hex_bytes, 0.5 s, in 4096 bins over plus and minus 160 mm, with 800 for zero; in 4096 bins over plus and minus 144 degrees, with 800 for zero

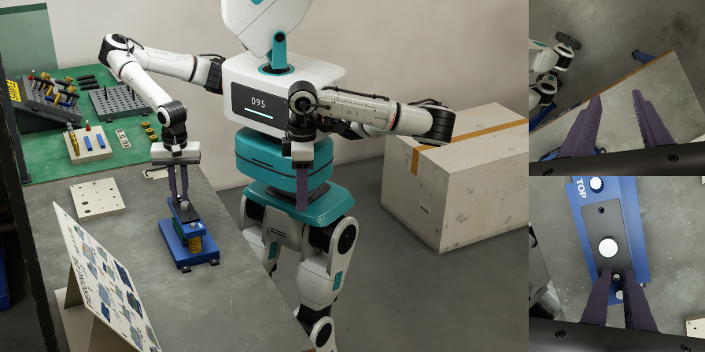R -254 1016 1619, 0 100 0, -100 0 -2, 17. L 70 858 1349, 0 100 0, -2 0 -100, 44. Base. Camera 1994, -1 51 86, 100 2 0

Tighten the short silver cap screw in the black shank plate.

8037FA7FE7FD7FE483DD7800800800800800800A79800800800
